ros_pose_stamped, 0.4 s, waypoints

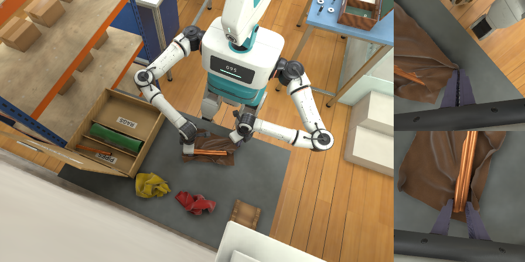R 463 -55 830, 0 0 -100, 92 40 0, 30. L 317 153 827, 0 0 -100, -86 52 0, 3. Base. Camera 798 172 1983, -36 -20 -91, -44 90 -2
right_pose: {position: {x: 0.4634, y: -0.0547, z: 0.8296}, orientation: {x: -0.550, y: -0.835, z: 0.000, w: 0.002}}
right_gripper: {position: 0.0295}
left_pose: {position: {x: 0.3165, y: 0.1530, z: 0.8275}, orientation: {x: -0.491, y: 0.871, z: -0.002, w: 0.001}}
left_gripper: {position: 0.0034}
base: {forward: 0.0000, left: 0.0000, turn_left: 0.000}

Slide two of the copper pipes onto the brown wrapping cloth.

right_pose: {position: {x: 0.4684, y: -0.0649, z: 0.8308}, orientation: {x: -0.552, y: -0.834, z: 0.000, w: 0.001}}
right_gripper: {position: 0.0239}
left_pose: {position: {x: 0.3156, y: 0.1536, z: 0.8271}, orientation: {x: -0.490, y: 0.872, z: 0.000, w: 0.000}}
left_gripper: {position: 0.0038}
